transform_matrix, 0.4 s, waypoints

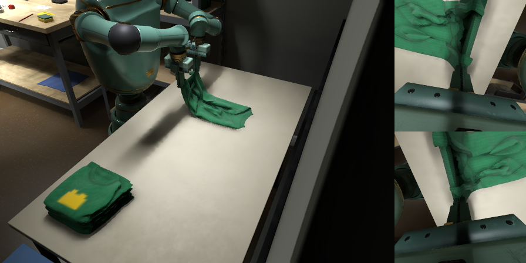R 364 -73 152, 0 9 -100, 100 0 0, 3. L 365 74 152, 1 -9 -100, -100 0 -1, 2. Base. Camera 920 -1003 763, -35 69 -63, 89 46 1
right matrix: 0.001 1.000 0.001 0.364 0.996 -0.001 0.089 -0.073 0.089 0.001 -0.996 0.152; gripper: 0.003
left matrix: 0.001 -1.000 0.010 0.365 -0.996 -0.002 -0.092 0.074 0.092 -0.010 -0.996 0.152; gripper: 0.002
base: 0.000 0.000 0.000

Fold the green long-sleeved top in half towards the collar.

right matrix: 0.004 1.000 0.000 0.416 0.996 -0.004 0.093 -0.072 0.093 0.000 -0.996 0.168; gripper: 0.000
left matrix: -0.002 -1.000 0.013 0.416 -0.996 0.001 -0.087 0.074 0.087 -0.013 -0.996 0.169
base: 0.000 0.000 0.001
